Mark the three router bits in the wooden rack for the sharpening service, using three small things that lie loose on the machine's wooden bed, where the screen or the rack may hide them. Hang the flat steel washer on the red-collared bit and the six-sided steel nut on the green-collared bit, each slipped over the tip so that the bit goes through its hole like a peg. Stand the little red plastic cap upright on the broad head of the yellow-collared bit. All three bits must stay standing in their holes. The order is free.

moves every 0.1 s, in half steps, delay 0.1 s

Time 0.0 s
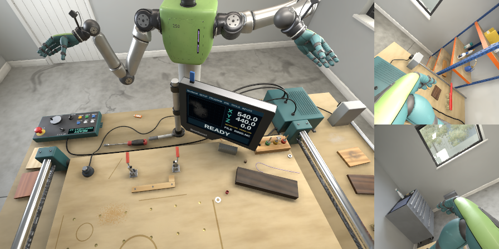C552 R347623444471537411404492528096t515488623i521606624m504606625r487607622l472604602e406691489 L629603403531526408419456461096t515512623i521394624m504394625r487393622l472396602e642597501

hold
Lm500502500
Li498500500m500519499r500511501l500502501
Li496500500m500544485r500542494l502524507
Li495500500m502556462r502564467l506554496
Lm502542456r503552448l507562468
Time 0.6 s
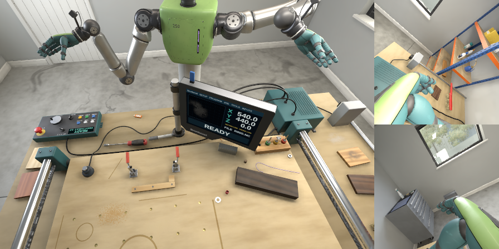C552 R347623444471537411404492528096t515488623i521606624m504606625r487607622l472604602e406691489 L629603403531526408419456461081t515512623i518394624m504438610r488436614l474422609e642597501

Li498500500m502519468r502525456l504539454
Ll502512462
Lm500501493
Li499501500m500500495r500499495l501500494
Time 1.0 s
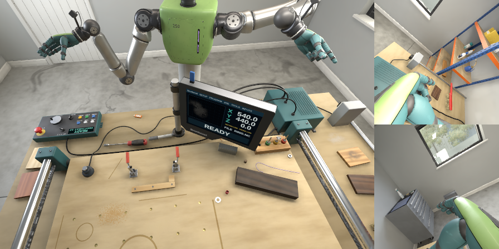C552 R347623444471537412404492528096t515488623i521606624m504606625r487607622l472604602e406691489 L629603403531526408419456461072t515512623i516395624m506457578r490461571l479461562e642597501

L500502500499498502500t500494501i499506501l500500498
L501506498500496504500t500489501i500511501
L502514497496494510500t500488501i500514499
L506520494495490516500t500489499i500513493
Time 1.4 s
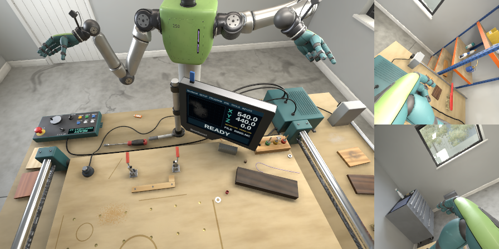C552 R347623444471537412404492528096t515488623i521606624m504606625r487607622l472604602e406691489 L629604403532526409422453459056t515502624i515406625m506456574r490460567l478461560e642598499

L509526494493486522500t500489493i500513485
L508534491491482525500t500487486i501512485
L508536491490480527500t500489484i501510490
L508536491492480528500t501491488i502510496
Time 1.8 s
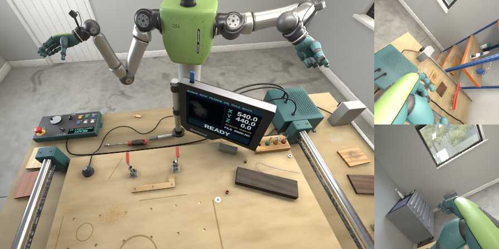C552 R347623444471537411404492528096t515488623i521606624m504606625r487607622l472604602e406691489 L631611401539526412438437454032t516487612i516423609m506456574r490460567l478461560e643601495

L510536492492480528500t501489494i501509499
L509536489492480528500t501490498i501506500
L509534489492480528500t500497499i500502499r500500499
L507536488494478529500t500493498i501507497m500500498r500500497l501500498
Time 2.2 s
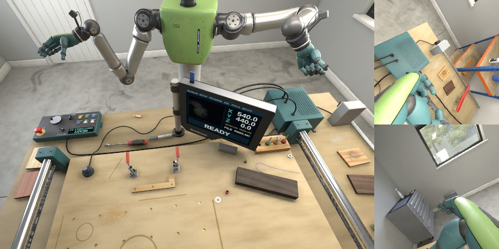C552 R347623444471537411404492528096t515488623i521606624m504606625r487607622l472604602e406691489 L634619399546530416460423450017t517476606i517431608m506456574r490460567l478461560e644604492

L507536488494478529500t500501500i500501500m501500500r500500499l501500500
L507534488492478528500t501498501m500500501
L507532488492478528500t500498500i500503500m500500501l500500501
L507534485495480527500t501491497i502509496m500500497r500500497l500500498
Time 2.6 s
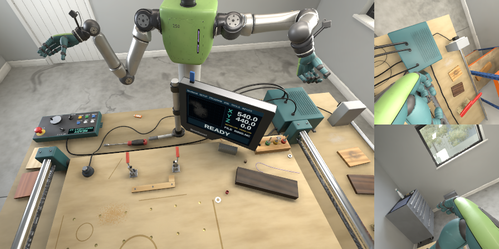C552 R347623444471537411404492528096t515488623i521606624m504606625r487607622l472604602e406691489 L635627397552536423486414450014t517474607i517434608m506457574r490460566l479461559e644607489

L508534484495480527500t500499499i500501499m500499500r500500501l500500501
L505534484495478527500t500502501i499495502m500500501r500500501l500500501
L505532484496478526500i499493503
L505532484496478526500
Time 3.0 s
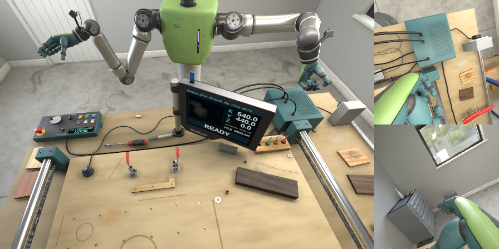C552 R347623444471537411404492528096t515488623i521606624m504606625r487607622l472604602e406691489 L637634393556545430512412453013t517473606i517433608m506456574r490460566l479461560e644610486

L503534483496478526500i500499500
L504536482496476526500
L504534482496476526500
L502534482496476526500
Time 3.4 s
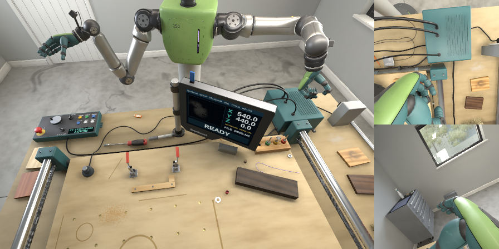C552 R347623444471537412404492528096t515488623i521606624m504606625r487607622l472604602e406691489 L638642390558554439537416460014t517473606i517432608m506457574r490460566l478461560e644612482

L500534481497476524500
L501536479497476524500
L499536478497476524500
L498534477497476524500
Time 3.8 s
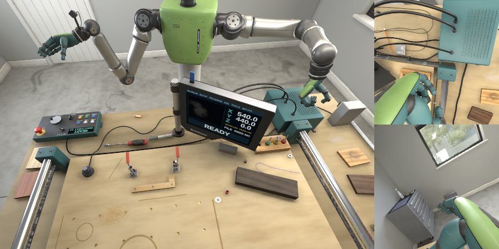C552 R347623444471537411404492528096t515488623i521606624m504606625r487607622l472604602e406691489 L638650386557563448558424471014t517473606i517432608m506457574r490460566l478461560e643615479

L496534476497474524500
L496534476497474524500
L496534476497474524500
L495534474497474524500
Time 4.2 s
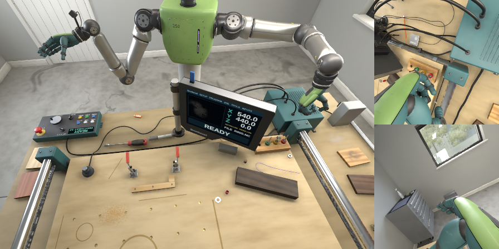C552 R347623444471537411404492528096t515488623i521606624m504606625r487607622l472604602e406691489 L637658381554573458575436486014t517473606i517432608m506457574r490460566l478461560e642619474

L494536472498474522500
L492536471498472522500
L491534473496472521500
L490534470498472522500
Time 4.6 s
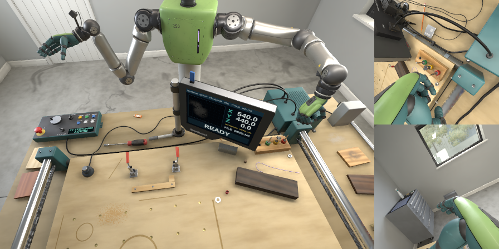C552 R347623444471537411404492528096t515488623i521606624m504606625r487607622l472604602e406691489 L635666375549581467586450504014t517473606i517432608m506457574r490460566l478461560e640623470

L490534470498472522500
L487536471498472522500
L486536473499472521500
L485536472501472522500
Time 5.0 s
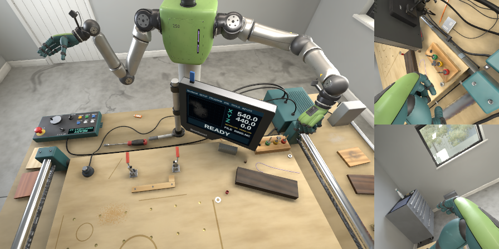C552 R347623444471537411404492528096t515488623i521606624m504606625r487607622l472604602e406691489 L633674369540588476591465524014t517473606i517432608m506457574r490460566l478461560e638628465

L483538471501472522500
L482540472501472522500e488516481
L481540474502472523500
L480538476502472523500
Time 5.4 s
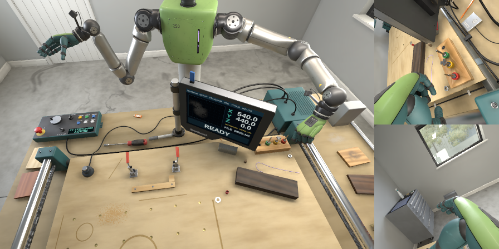C552 R347623444471537411404492528096t515488623i521606624m504606625r487607622l472604602e406691489 L628683363528595485588480542014t517473606i517432608m506457574r490460566l478461560e636633460

L480540476502472523500
L479540477500474523500
L482538479501476522500
L485534483500478519500
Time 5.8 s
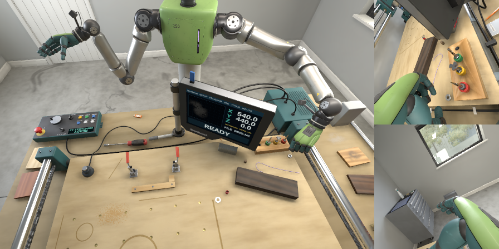C552 R347623444471537411404492528096t515488623i521606624m504606625r487607622l472604602e406691489 L624691359514599491580494559014t517473606i517432608m506457574r490460566l478461560e633638457

L487526487500484514500
L493516493500490507500
L496506495500494504500
L497502498
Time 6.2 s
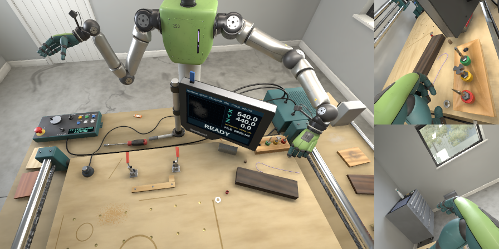C552 R347623444471537411404492528096t515488623i521606624m504606625r487607622l472604602e406691489 L621695357507599492575500566014t517473606i517432608m506457574r490460566l478461560e632640457

hold
L500500500
hold
L502504501
L500508500
L500518500
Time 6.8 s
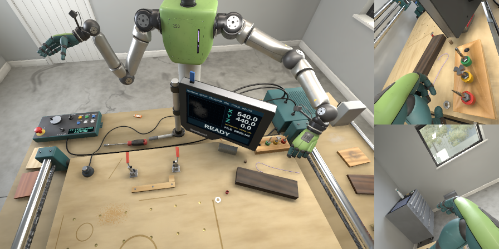C552 R347623444471537411404492528096t515488623i521606624m504606625r487607622l472604602e406691489 L621696356507599492575500566014t517473606i517432608m506457574r490460566l478461560e632640456

L503526499
L503532499
L503534499
L502530501
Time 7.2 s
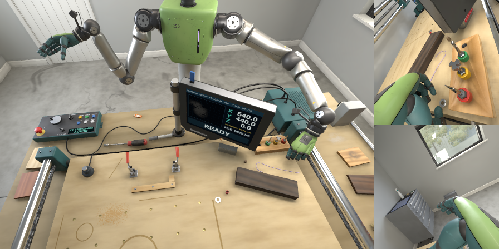C552 R347623444471537411404492528096t515488623i521606624m504606625r487607622l472604602e406691489 L622702356507599492575500566014t517473606i517432608m506457574r490460566l478461560e630643456

L500522500
L500514500
L500508500500502500500
hold
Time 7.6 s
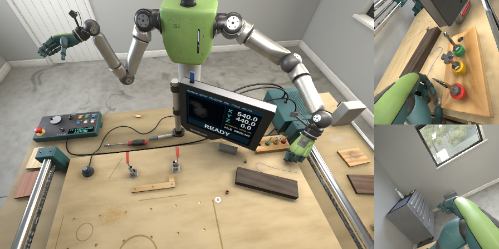C552 R347623444471537412404492528096t515488623i521606624m504606625r487607622l472604602e406691489 L622706356507599492575500566014t517473606i517432608m506457574r490460566l478461560e630645455

hold
L500502500
hold
Lt500497500i500503500
Lt500495500i500505500
hold
Li500504501
